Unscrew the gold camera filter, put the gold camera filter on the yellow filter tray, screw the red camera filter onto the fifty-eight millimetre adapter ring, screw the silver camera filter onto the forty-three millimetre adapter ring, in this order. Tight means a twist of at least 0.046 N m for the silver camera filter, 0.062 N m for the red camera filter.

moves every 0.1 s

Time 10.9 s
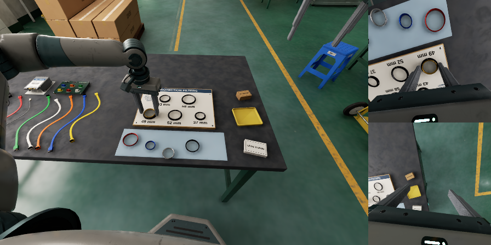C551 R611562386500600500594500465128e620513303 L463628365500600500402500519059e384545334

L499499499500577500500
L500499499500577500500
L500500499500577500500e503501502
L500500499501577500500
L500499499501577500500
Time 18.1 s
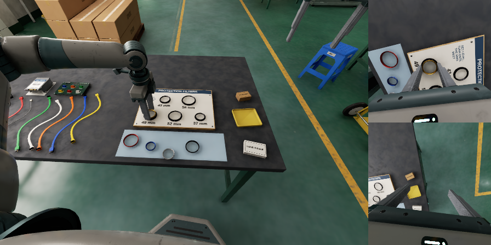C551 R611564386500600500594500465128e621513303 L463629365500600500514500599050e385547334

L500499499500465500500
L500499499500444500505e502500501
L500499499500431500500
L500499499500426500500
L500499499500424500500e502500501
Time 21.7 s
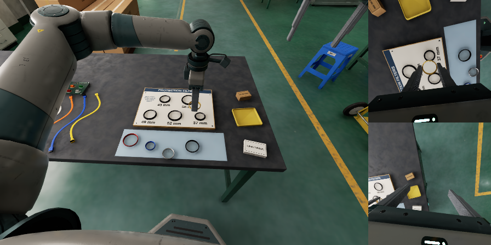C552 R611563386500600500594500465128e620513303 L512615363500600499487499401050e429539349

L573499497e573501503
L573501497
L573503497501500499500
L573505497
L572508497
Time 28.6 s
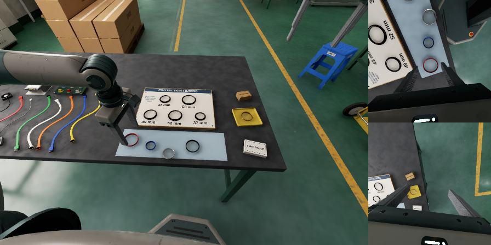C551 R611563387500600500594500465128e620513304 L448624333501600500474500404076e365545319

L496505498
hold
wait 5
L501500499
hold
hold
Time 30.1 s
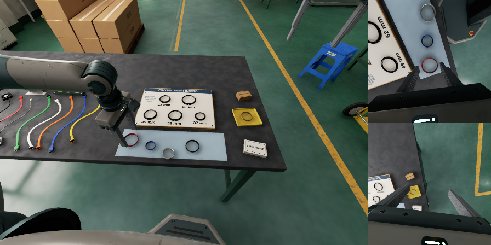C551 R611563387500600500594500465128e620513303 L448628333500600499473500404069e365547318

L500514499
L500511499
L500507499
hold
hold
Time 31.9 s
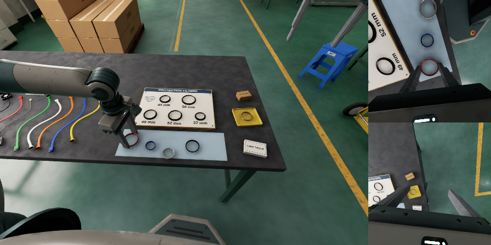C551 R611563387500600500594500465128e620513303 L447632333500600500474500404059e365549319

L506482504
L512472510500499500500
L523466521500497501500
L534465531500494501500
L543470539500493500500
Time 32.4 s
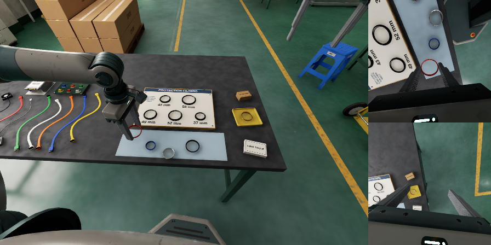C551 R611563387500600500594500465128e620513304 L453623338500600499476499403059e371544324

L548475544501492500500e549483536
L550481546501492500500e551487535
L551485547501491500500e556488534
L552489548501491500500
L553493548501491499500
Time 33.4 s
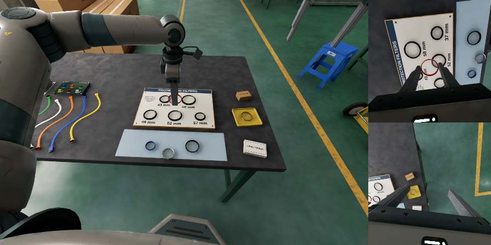C551 R611563386500600500594500465128e620513303 L491615373500600498498498400059e414540346

L543514540502492499500e555512512
L533517532502492499500e544511508
L523518523501493499500e535513506
L512515513501495500500e521511503
L506510506501497500500
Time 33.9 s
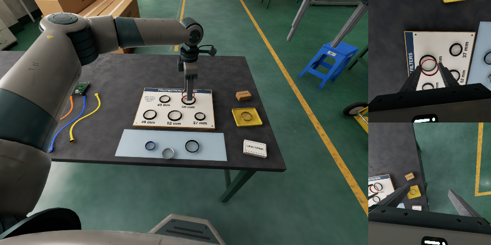C552 R611563386500600500594500465128e620513303 L507622387500600499510499401059e431543349

L501505502
hold
hold
L499500499
hold
hold
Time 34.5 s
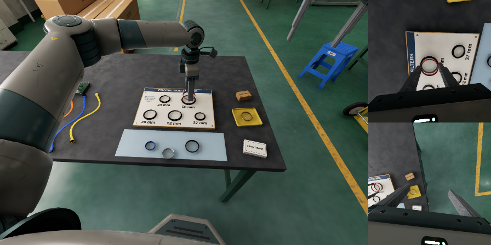C552 R611563386500600500594500465128e620513303 L507623388500600500511500401059e432544349

hold
hold
hold
L498499499
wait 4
L499500499
L499501499500499500500
L499504499500498500500
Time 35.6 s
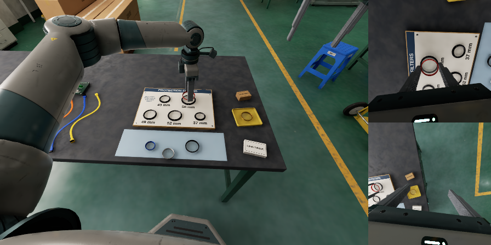C552 R611563386500600500594500465128e620513303 L507624388500600500511500401059e431544349

L499507500
L499509500500497500500
L498510500
L498510499501497499500
L499508499501497499500
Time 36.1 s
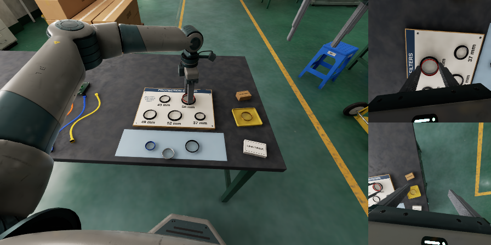C552 R611563386500600500594500465128e620513303 L507628388500600500515500401059e431547349

L499505499
L499503499
hold
hold
L499501499500523500500
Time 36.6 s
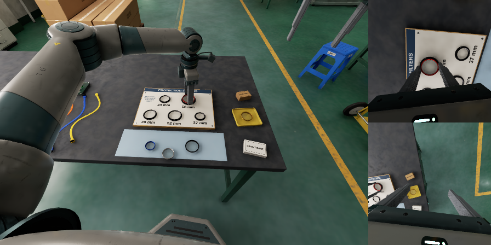C551 R611563386500600500594500465128e620513303 L507629388501600500516500401059e431547350

L499501498500546500500
L499501498500565500500e502504500
L498501498500573500500
L498501498500576501500
L498500498500578501500e503504500
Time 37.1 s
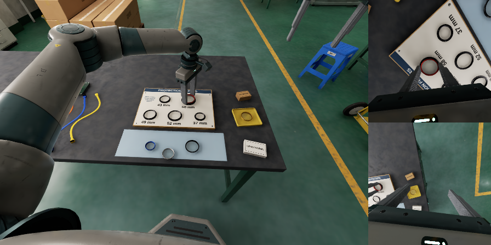C551 R611563386500600500594500465128e620513303 L507629388500600500435500424059e431549349

L498500498500578500500
L498500498500578500500
L498500498500578500500e502505501
L497500499500578500500
L497500499500578500500e502503501
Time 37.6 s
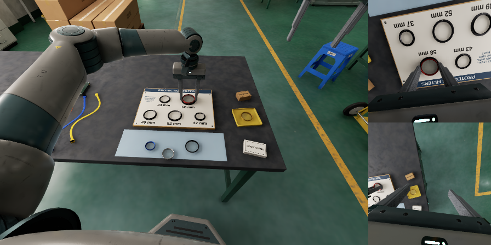C552 R611563386500600500594500465128e620513303 L506629388500600500400500508059e431550349

L497500499500578500500
L497500499500578500500e502502501
L498500499500578500500
L498500499500577500500
L498500499500577500500e501502500
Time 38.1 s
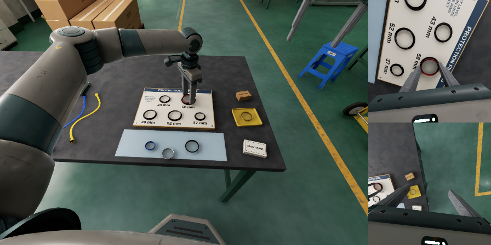C552 R611563386500600500594500465128e620513303 L506629388500600500466500594059e431550349

L498500500500578500500
L498500500500578500500
L498500500500578500500e502502500
L498500500500577500500
L498500500500577500500
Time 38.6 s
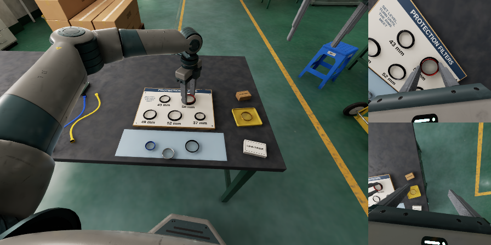C551 R611563386500600500594500465128e620513303 L506629388500600500565500576059e431550350

L499500500501577500500
L499500500501577500500e504503501
L499500499500577500500
L499500499500577500500
L499500499500577500500e502501500
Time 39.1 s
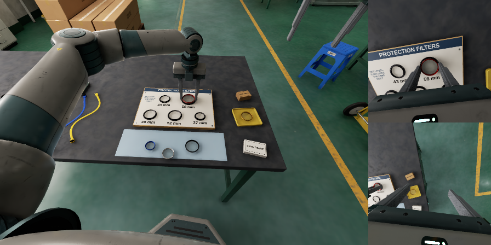C551 R611563386500600500594500465128e620513303 L507629388500600500598500482059e431551350

L499500499500577500500
L499500499500573500500
L499500499500554500500
hold
L499500499500514500500
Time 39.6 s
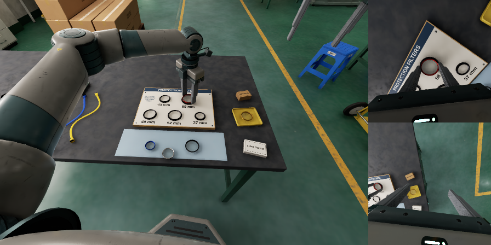C551 R611562386500600500594500465128e620513303 L507628388500600500558500419059e431551350

hold
hold
hold
hold
L499500499500499500510
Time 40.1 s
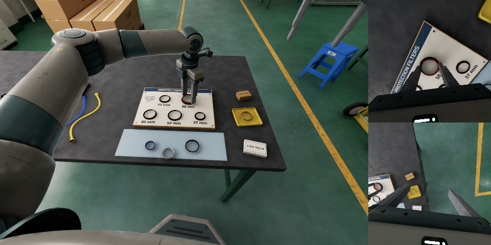C551 R611562386500600500594500465128e620513303 L507628388500600500556500417062e431551350

L499500499500499500509
L499499499500495500500
L499498499500477500500e502497500
L499498499500455500500
L499498499501438500500
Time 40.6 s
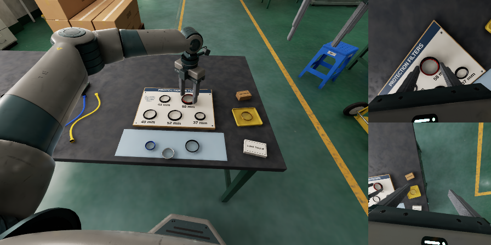C552 R611562386500600500594500465128e620513303 L506629388500600500576500435068e431551350

L499499499500429500500
L499499499500426500500e502501500
L499499499500425500500
L499499499501425500500
L499499499501425500500e501498500
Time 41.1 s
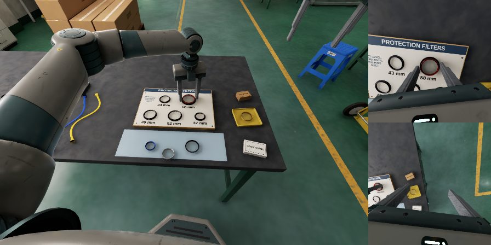C552 R611563386500600500594500465128e620513303 L506629388500600500596500529068e431551349

L499499499500424500500
L499498499500424500500
L499499499500424500500e502499500
L499499499500425500500
L499499499500425500500
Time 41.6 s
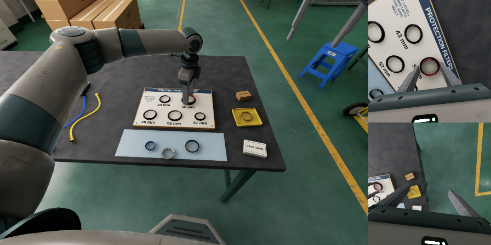C552 R611563386500600500594500465128e620513303 L506629388500600500534500594068e431550349

L499499499500428500496
L499499499500447500500e503500501
L499499499500469500496
hold
L499499499500496500496
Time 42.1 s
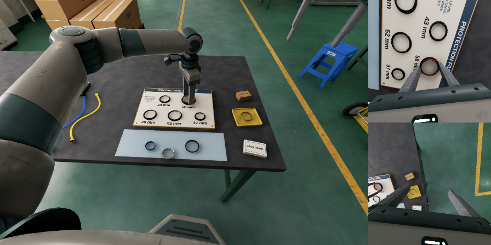C551 R611563386500600500594500465128e620513303 L506629388500600500469500595060e431550350

hold
L499499499500504500496
L499499499500523500500
L499499499500545500505
L499499499500562500500e501502500
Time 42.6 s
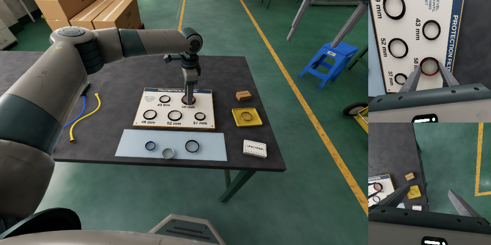C552 R611563386500600500594500465128e620513303 L506629388500600500496500600059e431550349

L499499499500570500500
L499499499500574500500
L499499499500575500500e502503500
L499499499500575500500
L499499498500575500500
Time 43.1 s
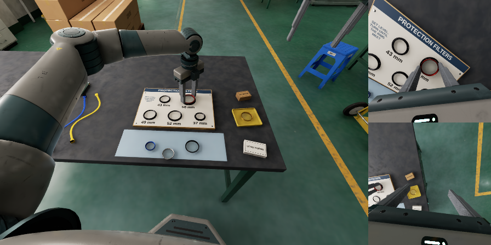C552 R611563386500600500594500465128e620513303 L506629388500600500581500558059e431551349

L499499498500575500500e501501500
L499499498500576500500
L499499498500576500500
L498499498500576500500
L498499498500575500500e504502501
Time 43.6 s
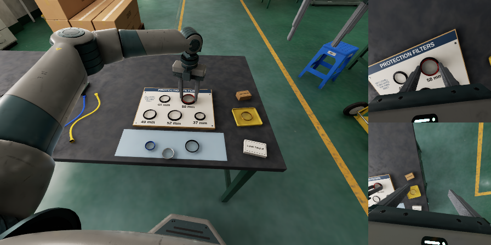C552 R611563386500600500594500465128e620513303 L506629388500600501595500470059e430551349

L498499498500572500500
L498499498500553500500
hold
hold
hold
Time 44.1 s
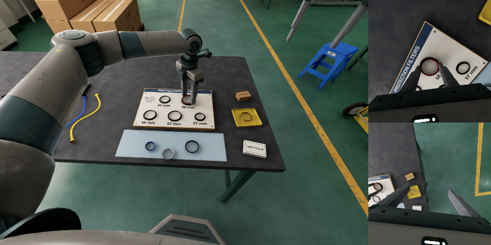C552 R611564386500600500594500465128e620513303 L507630388501600500557500418059e430552349

hold
hold
L497499498499500501510
L497499498499500501509
hold
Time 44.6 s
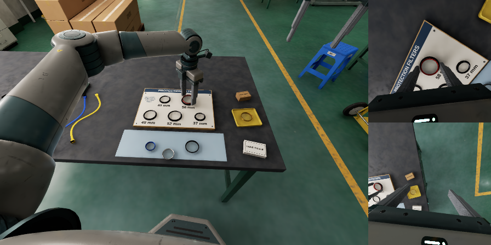C552 R611564386500600500594500465128e620513303 L506630388500600500556500417069e430552349

L499498499
L499498500500496500500
L500498500501477500500
L499499499501454500500e503500501
L499499499500436500500
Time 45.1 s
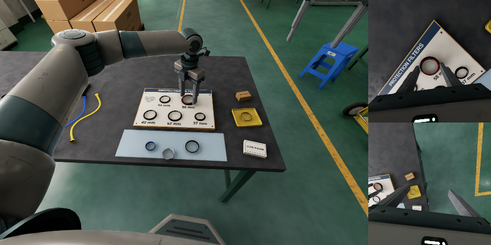C551 R611563386500600500594500465128e620513303 L506629388500600500577500436068e431551349

L499499499500427500500
L499498499500424500500e502499500
L499499499500423500500
L499499499500423500500
L499499499500423500500e502500500
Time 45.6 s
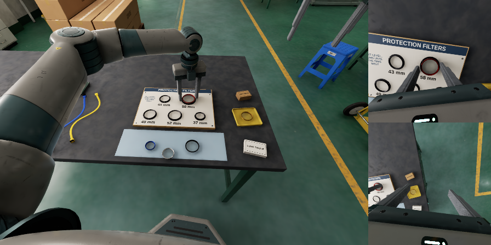C551 R611562386500600500594500465128e620513303 L506628388500600500595500532068e431551349

L499499499500423500500
L499499499500423500500
L500499499500423500500e504499501
L500499499500423500500
L500499499500423500500
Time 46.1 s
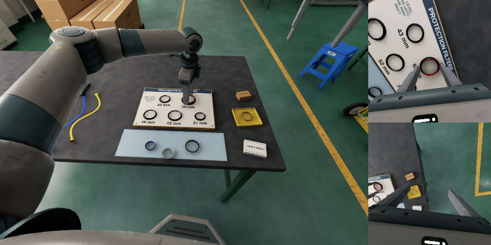C552 R611563386500600500594500465128e620513303 L506629388500600500520500598068e431550349

L499499499500423500500e503500501
L499499499500423500500
L499499499500423500500
L499499499500423500500e504500501
L499499499500423500500
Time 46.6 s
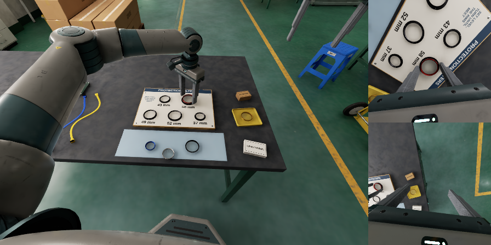C552 R611563386500600500594500465128e620513303 L506629388500600500425500566068e431550349

L499499499500423500500e504499501
L499498499500427500497
L500498499500446500500
L500499499500468500497
hold
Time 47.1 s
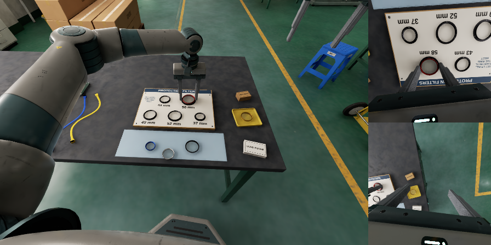C552 R611563386500600500594500465128e620513303 L506629388500600500400500497062e431550349

L499499499500495499497
hold
L498499499500500500497
hold
L498499499500504500500
L498499499500523500500e503500501
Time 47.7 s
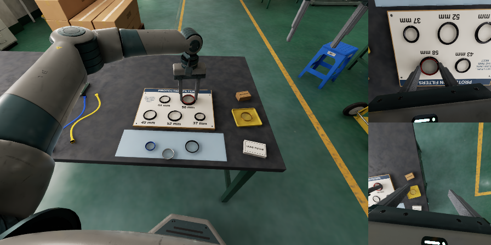C552 R611563386500600500594500465128e620513303 L506629388500600500400500494059e431550349

L498499499500546500500
L498499499500564500500
L498499499500573500500e502502501
L498499499500576500500
L498499499500578500500
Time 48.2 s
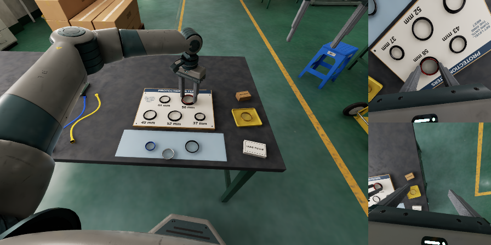C552 R611563386500600500594500465128e620513303 L506629388500600500424500565059e431550349

L498499499500578500500e503502501
L498499499500578500500
L498499499500578500500
L498499499500578500500e502502500
L498499499501578500500
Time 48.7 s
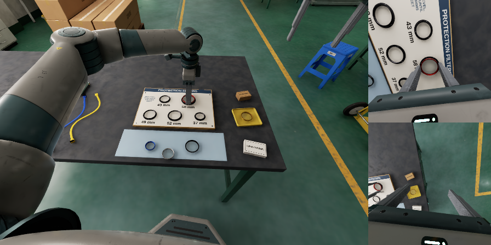C552 R611563386500600500594500465128e620513303 L507629388500600500518500598059e431551349

L498499499501578500500
L498499499501578500500e503502501
L498499499500577500500
L498499499500577500500
L498499499500577500500e502502500
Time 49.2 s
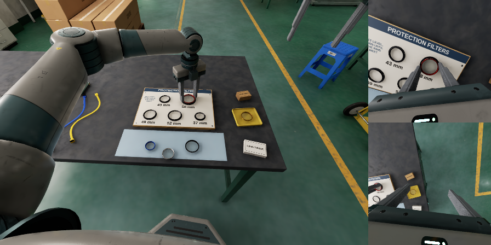C552 R611563386500600500594500465128e620513303 L506629388500600500594500534059e431551349

L498499499500575500500
L498499499501570500500
L498499499500564500500
L498499499500558500500e501500500
L498499499500550500500
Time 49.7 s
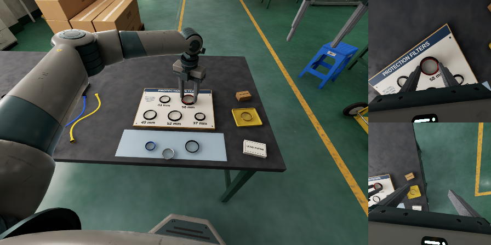C552 R611563386500600500594500465128e620513303 L506629388500600500583500445059e431552349

L498499499500542500500
L498499499500529500500
hold
hold
hold
